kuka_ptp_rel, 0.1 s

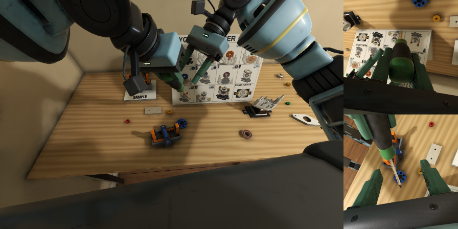R joints 111 35 -61 87 120 -96 119, 499 -112 239, -32 57 -75, 87 49 0, 62. L joints 139 22 -87 111 95 -65 63, 448 -57 264, 24 -47 -85, 54 79 -28, 29. Torso joints 376. Base. Camera 196 -12 466, 56 -9 -82, -16 -99 0

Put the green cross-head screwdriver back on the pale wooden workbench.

R: PTP_REL {A1 0.05, A2 0.03, A3 0.03, A4 0.05, A5 0.03, A6 -0.02, A7 0.05}
L: PTP_REL {A1 -0.21, A2 0.66, A3 -1.37, A4 1.07, A5 -2.14, A6 2.68, A7 9.86}
L: GRIP(0.0)
